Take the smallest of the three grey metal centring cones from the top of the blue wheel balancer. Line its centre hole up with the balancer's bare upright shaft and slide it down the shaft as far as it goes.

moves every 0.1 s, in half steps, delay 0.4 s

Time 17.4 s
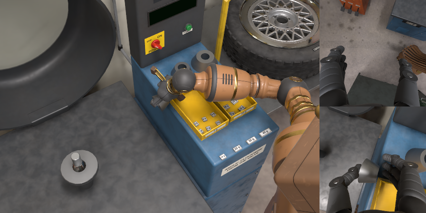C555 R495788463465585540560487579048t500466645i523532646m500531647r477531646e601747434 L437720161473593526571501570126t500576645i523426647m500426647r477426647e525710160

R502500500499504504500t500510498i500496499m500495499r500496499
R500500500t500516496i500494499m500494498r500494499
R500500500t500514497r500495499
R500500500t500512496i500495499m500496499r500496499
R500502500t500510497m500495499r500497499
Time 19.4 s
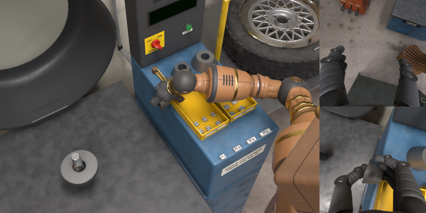C555 R494787462464584541563490577025t500480643i523514644m500523646r477517645e601747434 L437720161473593526571501570126t500576645i523426647m500426647r477426647e525710160

R491478504511484494500i500498500r500494498
R489476504516478490500
R488480509518476488500
R486484511518476488500
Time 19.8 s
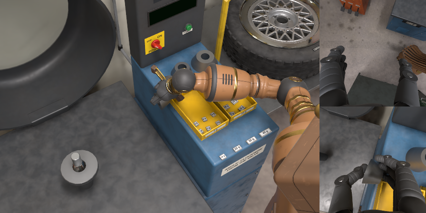C555 R494787463464584541562489577024t500480644i523514644m500522646r477518645e600747434 L437720162473593526571501570126t500576645i523426647m500426647r477426647e525710160

R487490515518476488500
R487494517518476488500
R488494519518476488500
R490496519520474488500
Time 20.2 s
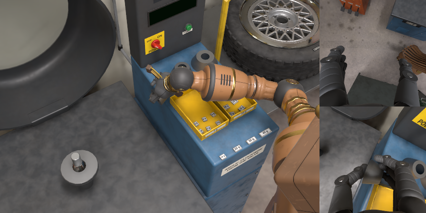C555 R492783464463582544552479583024t500480644i523512644m500522646r477517645e598749433 L437720162473593526571501570126t500576645i523426647m500426647r477426647e525710160

R494498520520474488500
R496498521518476488500
R499496523518476488500
R503496522518476488500
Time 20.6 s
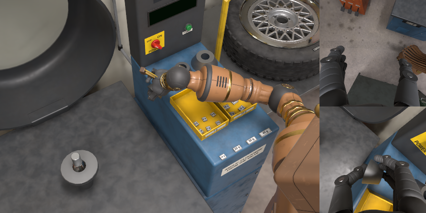C555 R488782469462579549531461587024t500480644i523512644m500522646r477517645e594752431 L437720162473593526571501570126t500576645i523426647m500426647r477426647e525710160

R509498521518476488500
R513498522520476488500
R514498519520476488500
R516498519518476488500
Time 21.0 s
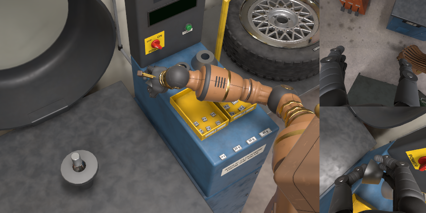C555 R487782474459575552511447584024t500480644i523512644m500521646r477517645e594753431 L437720162473593526571501570126t500576645i523426647m500426647r477426647e525710160

R518500517518476488500
R516500517518476488500
R516500515518474488500
R516500515520474488500
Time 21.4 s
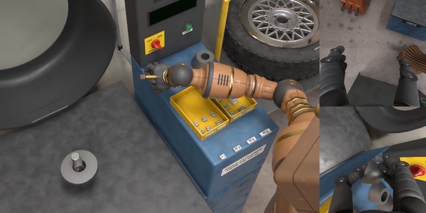C555 R488783479456571555491435576024t500480644i523512644m500521646r477517645e599748433 L437720162473593526571501570126t500576645i523426647m500426647r477426647e525710160

R515502513520476488500
R515504511518478488500
R510504510512484491500
R508506507
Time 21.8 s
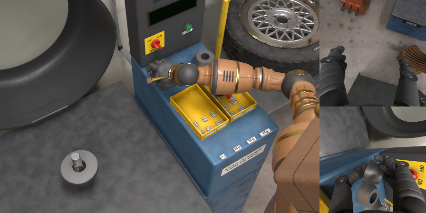C555 R491783483451567556471428563024t500480644i523512644m500521646r477517645e605740437 L437720162473593526571501570126t500576645i523426647m500426647r477426647e525710160

R505504503502498498500
hold
hold
hold
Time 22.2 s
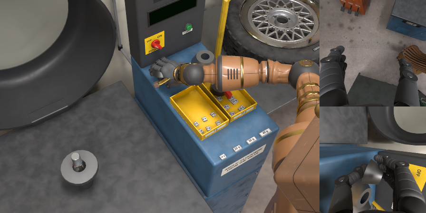C555 R494785486448564556457423548024t500480644i523512644m500521646r477517645e608733439 L437720162473593526571501570126t500576645i523426647m500426647r477426647e525710160

hold
hold
R502494498
R502492498
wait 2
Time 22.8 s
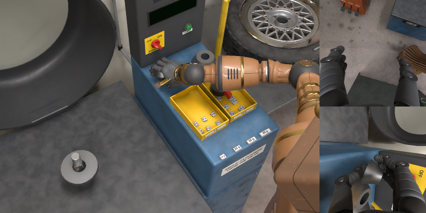C555 R494786487448565556456424547024t500480644i523512644m500521646r477517645e608733439 L437720162473593526571501570126t500576645i523426647m500426647r477426647e525710160

hold
R500498498
R500502498
R502506498
R502506498
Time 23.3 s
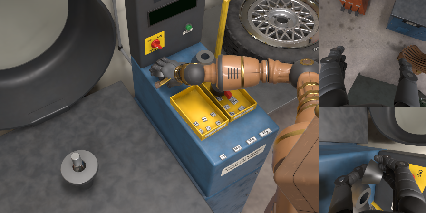C555 R495786486448565556456424547024t500480644i523512644m500521646r477517645e608732439 L437720162473593526571501570126t500576645i523426647m500426647r477426647e525710160

R502506500
R502504500
R502504498
R502504498
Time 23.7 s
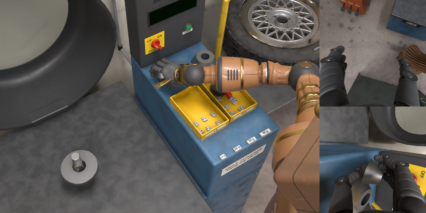C555 R494787486448565556456424547024t500480644i523512644m500521646r477517645e608734439 L437720162473593526571501570126t500576645i523426647m500426647r477426647e525710160

R502504500t500507498m500493498r500497499
R500502502500500500500t500499500m500499500r500500501
Rt500498500i500502500m500501500r500502500
R498498502t500498500i500503500m500503500r500504500
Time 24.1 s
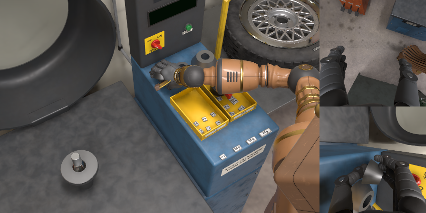C555 R494789486448564556456423547024t500480644i523512644m500521646r477516645e608737438 L437720162473593526571501570126t500576645i523426647m500426647r477426647e525710160

Rt500501499i500502500m500501500r500502500
R500494500t500500499i500502500m500502500r500503500
R500494500t500493499i500512501m500508500r500511501
R498494500t500489500i500516502m500509500r500516501
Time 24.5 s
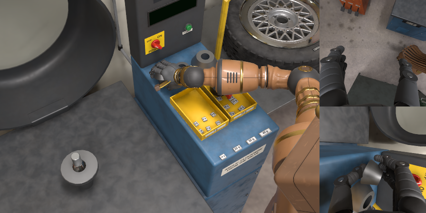C555 R494789487447564556456423547028t500477645i523512644m500522646r477517645e608738437 L437720162473593526571501570126t500576645i523426647m500426647r477426647e525710160

Rm500507500r500516502
R498496502t500489500i500512502m500506500r500514501
Rt500492500m500504500r500505501
R500496500t500494500i500505501r500501500
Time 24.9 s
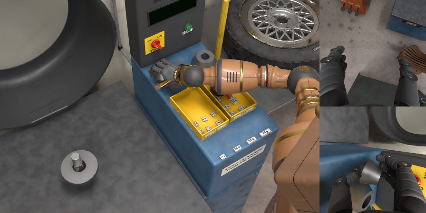C555 R494789487448564556456423547037t500472644i523519644m500527646r477522645e608738437 L437720162473593526571501570126t500576645i523426647m500426647r477426647e525710160

Rr500498500
Rt500498500
Rt500499500i500501500
Rt500500501
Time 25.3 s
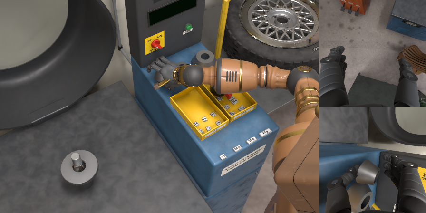C555 R494788487448564556456423547055t500461645i523532646m500533646r477537647e607738437 L437720162473593526571501570126t500576645i523426647m500426647r477426647e525710160

Rt500501500
R502502500
Rt500502500
hold
R500500502t500502500
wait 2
